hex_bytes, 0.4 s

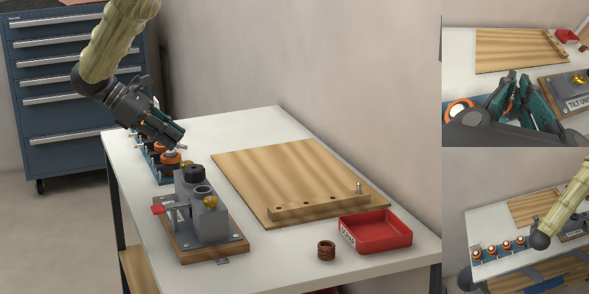R -144 577 1499, 77 64 -7, -16 8 -98, 10. Camera 686, -2 38 93, 100 6 0

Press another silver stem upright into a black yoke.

55E6BB4A5AF19F854BFFF
